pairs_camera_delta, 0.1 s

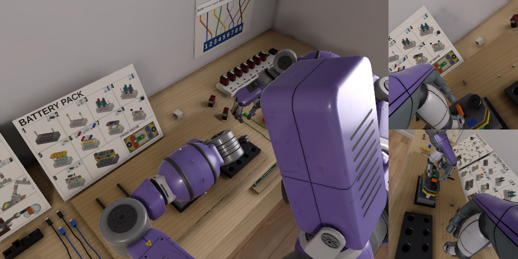R 171 -41 1005, -3 68 73, -96 19 -21, 15, tips 15 32 124, 23 62 125, 6 62 125, -10 40 66. L 10 109 928, -3 67 74, 68 56 -48, 13, tips 16 -27 124, 15 -67 125, 7 -42 69, -10 -41 62. Base. Camera 889, 3 -68 -73

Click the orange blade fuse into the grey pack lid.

R: position x=+0 y=+0 z=+0 thumb thumb_x=+0 thumb_y=+0 thumb_z=+0 index index_x=+0 index_y=+0 index_z=+0 middle middle_x=+0 middle_y=+0 middle_z=+0 ring ring_x=+0 ring_y=+0 ring_z=+0 | L: position x=-18 y=-1 z=-27 rotation rx=-0.2 ry=+4.4 rz=+4.8 grip=+18 thumb thumb_x=-1 thumb_y=+14 thumb_z=+0 index index_x=+0 index_y=-13 index_z=+0 middle middle_x=+0 middle_y=-1 middle_z=+3 ring ring_x=+0 ring_y=+0 ring_z=+3
